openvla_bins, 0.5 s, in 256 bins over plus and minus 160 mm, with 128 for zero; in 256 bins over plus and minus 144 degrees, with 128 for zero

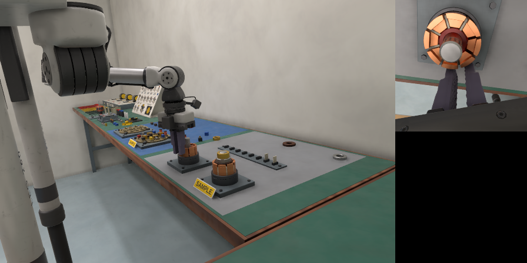R -58 58 834, 8 97 23, 79 7 -61, 12. Base. Camera 305, -8 -97 -23

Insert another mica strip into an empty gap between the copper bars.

126 106 122 128 128 128 28 128 128 128
